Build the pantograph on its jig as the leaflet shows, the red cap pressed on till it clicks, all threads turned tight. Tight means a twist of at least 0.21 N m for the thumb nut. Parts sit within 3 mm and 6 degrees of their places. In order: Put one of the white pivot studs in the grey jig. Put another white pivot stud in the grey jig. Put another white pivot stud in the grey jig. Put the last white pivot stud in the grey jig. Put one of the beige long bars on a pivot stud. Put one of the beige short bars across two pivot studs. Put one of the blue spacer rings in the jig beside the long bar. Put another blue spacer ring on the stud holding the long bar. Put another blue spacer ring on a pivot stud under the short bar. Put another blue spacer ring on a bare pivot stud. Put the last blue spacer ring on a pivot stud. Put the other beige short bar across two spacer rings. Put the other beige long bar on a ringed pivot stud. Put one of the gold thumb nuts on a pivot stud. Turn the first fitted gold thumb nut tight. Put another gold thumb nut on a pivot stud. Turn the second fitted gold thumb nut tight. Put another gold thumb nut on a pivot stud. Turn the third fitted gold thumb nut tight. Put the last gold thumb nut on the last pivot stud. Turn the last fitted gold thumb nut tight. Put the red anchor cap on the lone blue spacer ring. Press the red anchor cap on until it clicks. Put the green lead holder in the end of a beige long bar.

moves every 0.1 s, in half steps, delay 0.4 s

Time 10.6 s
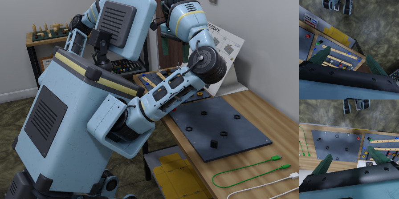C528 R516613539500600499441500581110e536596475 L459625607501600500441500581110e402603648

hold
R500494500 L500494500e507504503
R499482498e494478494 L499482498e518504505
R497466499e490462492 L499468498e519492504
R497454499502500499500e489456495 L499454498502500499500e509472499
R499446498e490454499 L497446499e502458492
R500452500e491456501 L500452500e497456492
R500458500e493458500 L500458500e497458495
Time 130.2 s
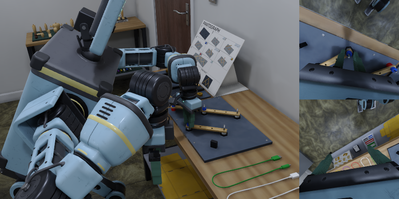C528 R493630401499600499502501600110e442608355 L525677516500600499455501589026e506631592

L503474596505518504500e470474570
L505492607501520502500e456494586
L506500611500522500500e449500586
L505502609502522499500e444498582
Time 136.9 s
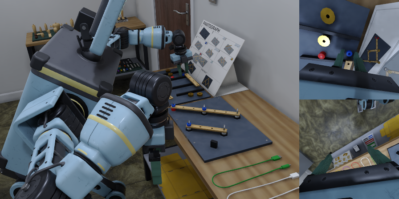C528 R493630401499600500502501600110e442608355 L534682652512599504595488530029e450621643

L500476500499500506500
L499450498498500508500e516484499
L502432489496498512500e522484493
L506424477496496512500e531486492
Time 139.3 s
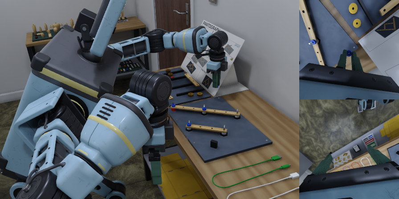C528 R494630401499600499502501600110e442609355 L564664571501600500557500582016e497619611

L535502415501480497500
L528506429499484498500
L519510452499488498500
L510512472
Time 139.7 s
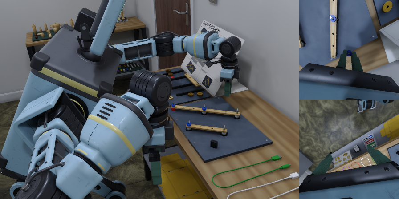C528 R493630401499600499502501600110e442608355 L572664549500600499542500591016e507617592

L505510489500498500500
hold
L500500500
hold
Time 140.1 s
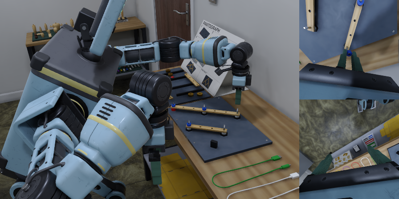C528 R493630401499600499502501600110e442608355 L578665534501600500530500595016e512617574

hold
hold
hold
hold
hold
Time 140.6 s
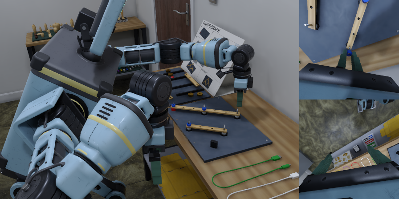C528 R493630401499600500502501600110e442608355 L579666532501600500529500596016e512618572

L498502501503500498500
L497506502508500497500
L495508503511500498500
L494508502512500497500
L494508502509500496500
L497510502
L499512503494500502500
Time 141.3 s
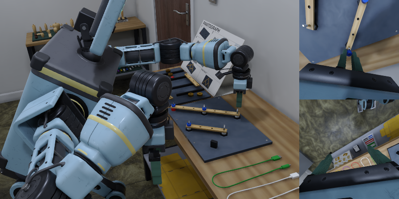C528 R493630401499600500502501600110e442608355 L579667532502600503529496596016e512618572

L500512500491500504500
L501510502488500503500
L501510502488500503500
L501510502486500504500
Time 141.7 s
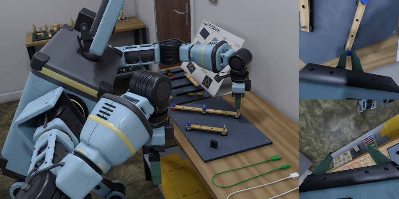C528 R493630401499600500502501600110e442608355 L577669533504600508529491595016e512618573

L500510500
L499510503
L500510500506500498500e499494498
L499510498514500496500
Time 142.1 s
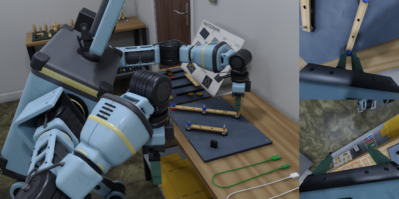C528 R493630401499600500502501600110e442608355 L578672533501600499529501596016e512621575

L499508496517500493500
L501508497518500495500
L500508500
L500508500504500499500
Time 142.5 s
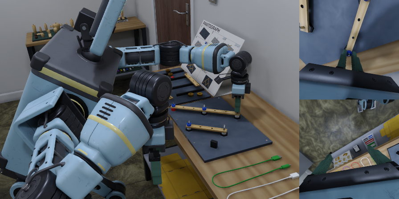C528 R493630401499600499502501600110e442608355 L578674533501600500529500596016e512622575

hold
hold
hold
L500502500500500500510
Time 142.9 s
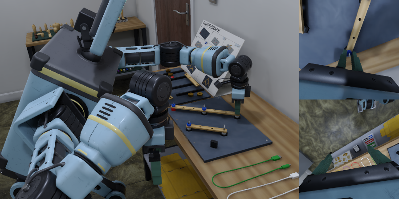C528 R494630401499600500502500600110e442608355 L578676533504599510529490595016e512621572

hold
hold
hold
L499490498497500499500
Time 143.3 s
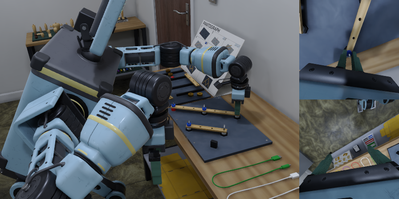C528 R493630401499600500502501600110e442608355 L578676533504599510529489595016e512621572

L499468498491500501500
L493450507486498504500
L474450529486496504500
L455462551489492502500
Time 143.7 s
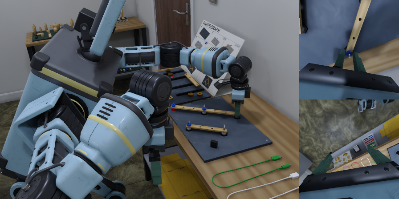C528 R493630401499600500502501600110e442608355 L578676533504599510529489595026e512621572

L442480572494490502500
L436494581497490502500e460500607
L433500584499488503500
L432500583501488502500
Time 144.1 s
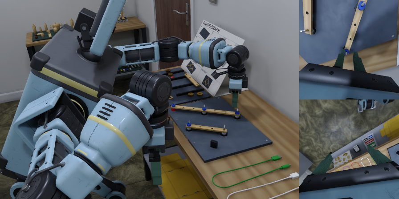C528 R494630401499600500502500600110e442608355 L574667537502600501527498596026e511618579

L432502583501488502500
L433500584499488503500
L433500584498490501500
L435502583500490500503e425496576
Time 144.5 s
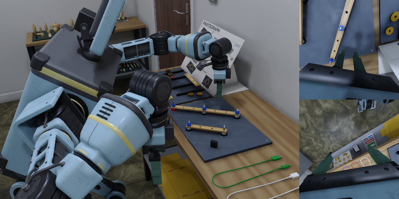C528 R494630401499600500502500600110e442608355 L560665554501600499519500598026e502618603

L434500582501488502500
L434498582501488502500
L434498582500490500500
L435502583499490503500
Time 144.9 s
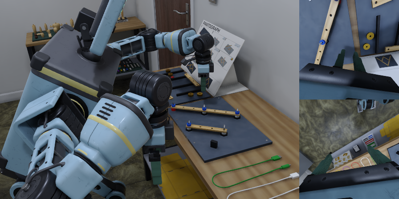C528 R494630401499600500502500600110e442608355 L546665572502600499511501599027e488620621

L435502583499488503500
L434500582500488500500
L434498582500488500500
L434498582501490502500
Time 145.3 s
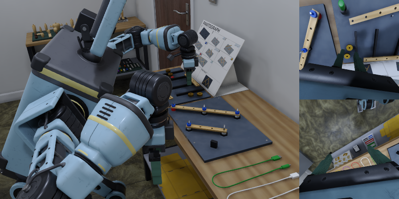C528 R494630401499600500502500600110e442609355 L532665591502600499502501600029e471619635

L434500582501490502500
L437500582500488500500
L437500582500488500500
L434500582501490502500
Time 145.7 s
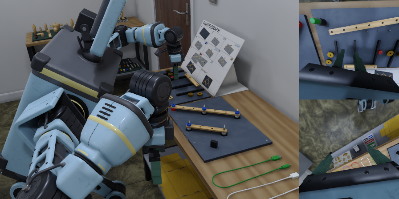C528 R493630401499600500502500600110e442609355 L517665609501600499493501600029e450619643

L434500582501490502500
L435500583500488500500e421496492
L435500583500488500500e426500489
L436500581500488500500e439498487
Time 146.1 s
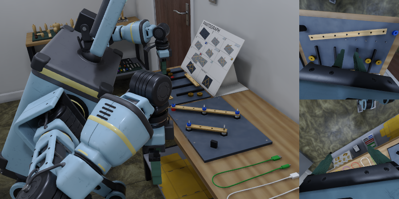C528 R493630401499600500502500600110e442609355 L503665627501600500485501599029e430617646

L436504581501488502500e445494486
L443512573503490501500e452494486
L454528557502494499500e463498488
L470538539500496500500e480504494
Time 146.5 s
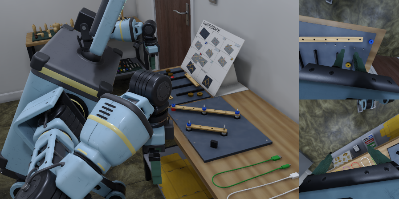C528 R493630401499600500502500600110e442608355 L489665645501600500477501597029e412615644

L486536519
L496526505
L500514500
hold
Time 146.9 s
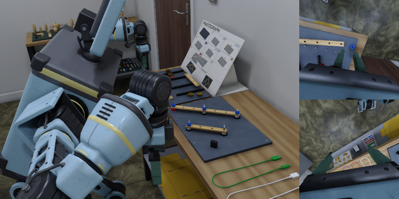C528 R493630401499600500502500600110e442609355 L478669660501600500471500596029e402615641

hold
hold
hold
hold
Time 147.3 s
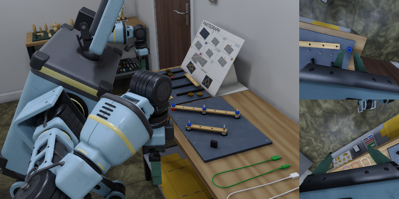C528 R493630401499600500502500600110e442608355 L477674661501600500470500595029e401615641

hold
L501516502
L501530504
L501536504
L501534502
L500526500
L500516500
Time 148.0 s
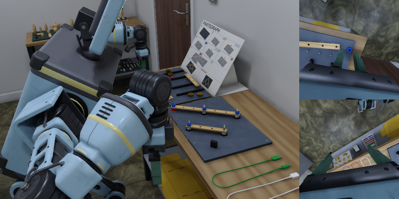C528 R493630401499600500502501600110e442608355 L477676661501600500470500595029e401615641

L500508500
hold
hold
L500500500500500500471
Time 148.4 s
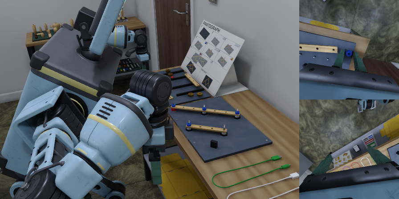C528 R494630401499600500502501600110e442608355 L477683662501600500470500595029e402615642

hold
hold
hold
L500496500
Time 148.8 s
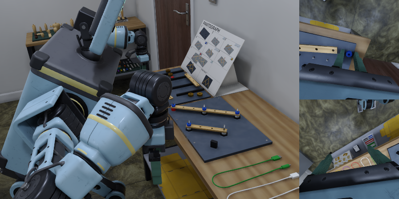C528 R493630401499600500502501600110e442608355 L477683662501600500470500595026e403615642

L500474500
L502448499e491502497
L504430492e493502497
L510424479e503500501
L526442452
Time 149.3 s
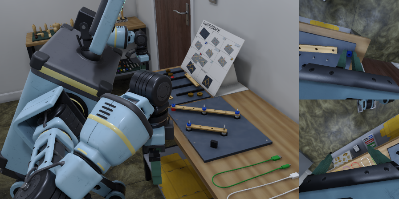C528 R493630401499600499502501600110e442608355 L477683662501600500470500595017e403615642

L540468426
L549488410
L551496407
L550500405
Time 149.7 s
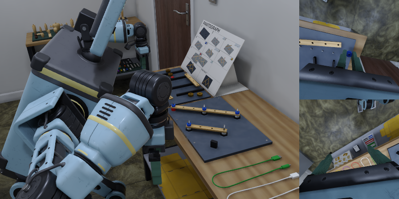C528 R493630401499600499502501600110e442609355 L478669660501600500470500595017e402615641

L550502405e561510513
L552502404e570512512
L553500405e579508508
L550500405
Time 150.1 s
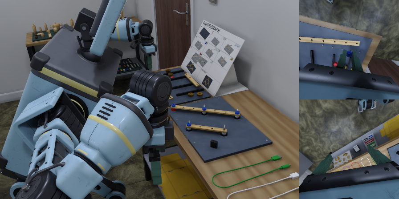C528 R493630401499600499502501600110e442608355 L488665641501600501470500595017e410614644

L550500405
L550500405
L551500407
L551500407
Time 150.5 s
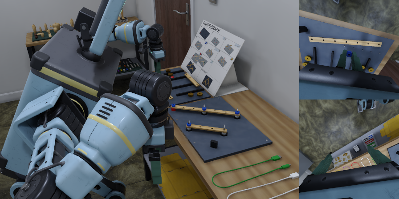C528 R493630401499600499502501600110e442608355 L499665620501600500470500595017e425616646

L552502404
L552502404
L550500405e599500454
L550500405e592496451
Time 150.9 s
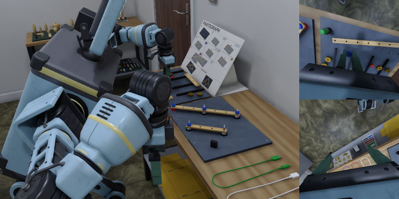C528 R493630401499600499502501600110e442608355 L509665599501600500470500595017e446618644

L550500405
L550500405
L553498405
L551502407
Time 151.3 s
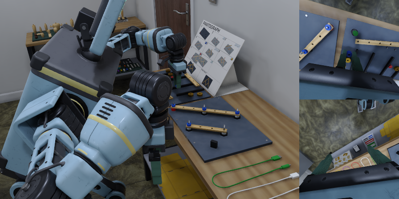C528 R494630401499600499502501600110e442608355 L520665578500600500470500595017e469619636

L550502405
L550500405e562494416
L550500405e554492414
L550500405e549494408
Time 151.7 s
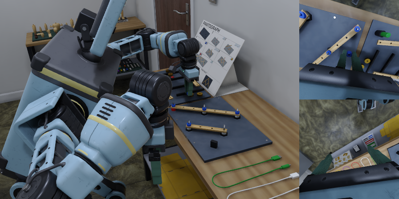C528 R494630401499600499502501600110e442609355 L531665557500600500470500595017e488620622

L550500405
L551500407
L549500408
L544502418
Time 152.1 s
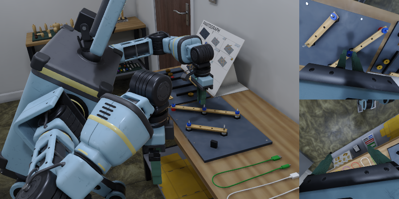C528 R494630401499600499502501600110e442608355 L542665537500600499470500595017e502619603

L539504431
L527510454
L516512473
L508508490499500498500
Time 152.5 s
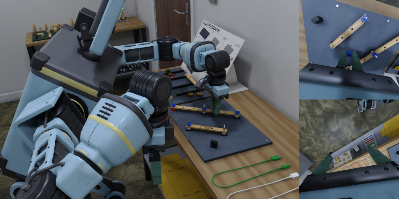C528 R494630401499600499502501600110e442608355 L553665516500600499470500595017e511619581

hold
hold
hold
hold
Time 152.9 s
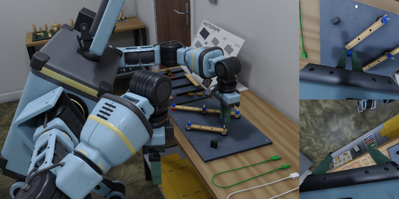C528 R494630401499600499502501600110e442608355 L559667504500600499470501595017e512619567

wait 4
L497502499
L494506499
L494510499
L494510499
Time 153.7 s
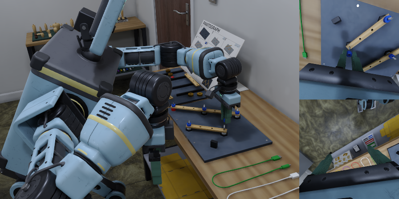C528 R493630401499600500502501600110e442608355 L559667504501600499470501595017e512619567

L494510499e499498506
L497510499496500498500
L499510498493500497500
L498512501491500497500
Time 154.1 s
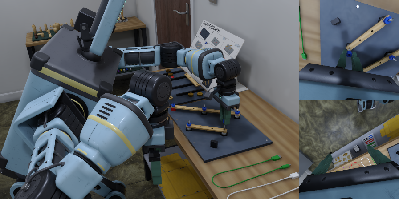C528 R493630401499600500502501600110e442608355 L558668504501600499470501595017e512620567

L498510501488500496500
L499510503486500497500
L500510500486500497500
L500510500
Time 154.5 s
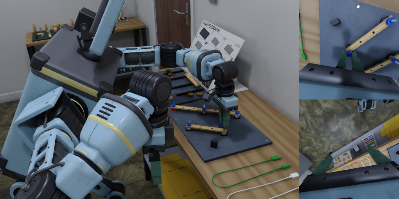C528 R493630401499600500502501600110e442608355 L557671504502600496470505595017e512621570

L500510500
L500512500506500501500
L500512500514500503500
L501508497518500505500
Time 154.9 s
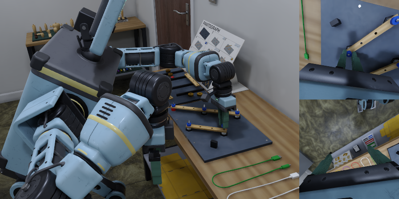C528 R493630401499600500502501600110e442608355 L557673504504599486470514594017e511624576

L501506497518500505500
L500508500512500504500
L500508500
hold
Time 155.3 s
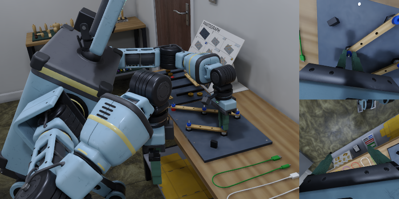C528 R493630401499600499502501600110e442608355 L557675504503600492470508595017e512625574

hold
hold
L500502500500500500510
L500502500500500500509
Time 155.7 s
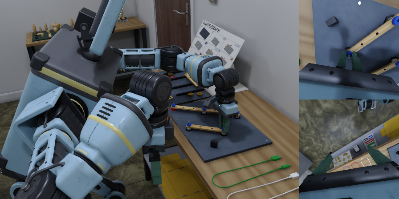C528 R493630401499600499502501600110e442608355 L557677504501600500470501595017e512624568

L500500500
hold
L501488502503500501500
L499468503511500502500
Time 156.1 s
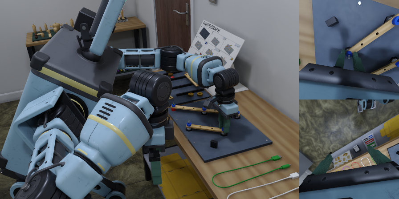C528 R493630401499600500502501600110e442608355 L557677504501600499470501595027e512624568

L497452514518504505500
L495446532519510507500
L491456556516518506500e499464524
L491476578511526502500
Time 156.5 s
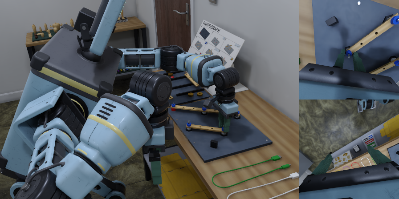C528 R494630401499600499502501600110e442608355 L557675504500600501470499595026e512624567

L488492591506532501500
L488498594500534500500
L488500594500536500503
L487500593501536502500e473498587
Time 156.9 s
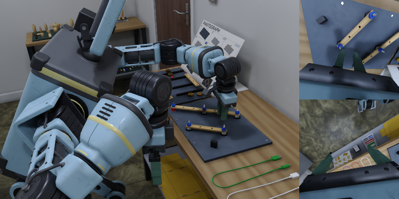C528 R493630401499600500502500600110e442608355 L556665513498599514480486597026e513616567

L488500591501534502500e468496583
L489500593500534500500e465498581
L488500594500534500500e459500580
L487500593500534500500e456498575
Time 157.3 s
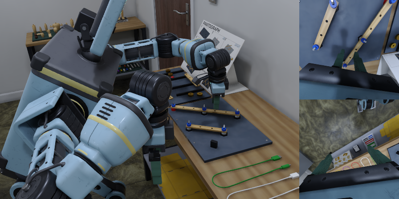C528 R494630401499600500502500600110e442608355 L553665534502599516506484599029e509616587

L488500591500534500500
L488500594501534502500
L488500594501534502500
L488500591500536500500
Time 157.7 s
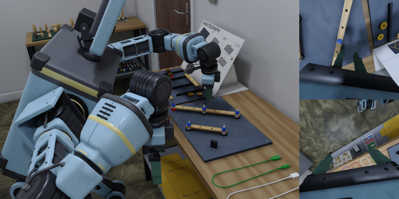C528 R494630401499600500502500600110e442608355 L551665554507599515531484594029e501615605

L488500591500536500500
L487500593500534500500e441496548
L487502593501534502503
L488500591500536500500
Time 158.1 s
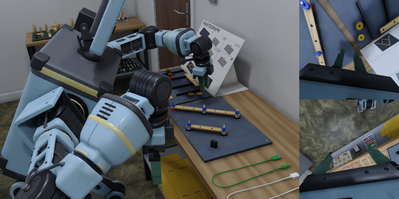C528 R494630401499600500502500600110e442608355 L549665574510599513554484582029e489616620

L488502591500536500500
L487500593500534500500
L487500593500534500500
L487502590502534499500
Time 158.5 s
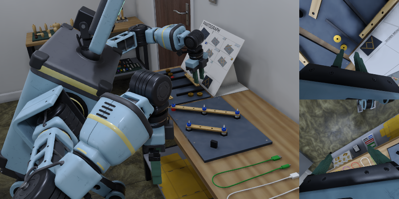C528 R493630401499600500502500600110e442607355 L546665595513599510574483565032e476616632

L489510581502532499500
L490522569501526502500
L493530548501518502500
L497530524500510500500
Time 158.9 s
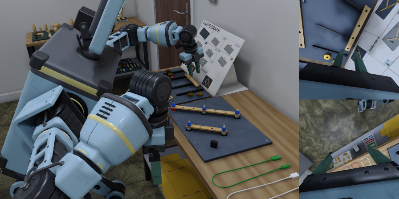C528 R493630401499600500502500600110e442608355 L543665615516599506588483544032e464617639

L498522508
hold
hold
hold
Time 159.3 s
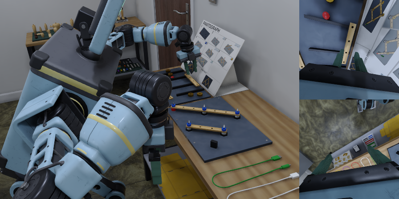C528 R493630401499600500502500600110e442608355 L542670628517599504595483528032e457618641

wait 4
L499514498501500504500
L499528498498500508500
L501534497498500508500
L500532500
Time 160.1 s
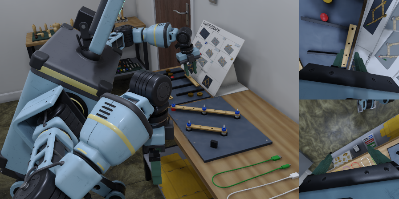C528 R493630401499600500502501600110e442608355 L542672628517598504595483527032e456618642

L499524498
L498516501
L500508500
hold
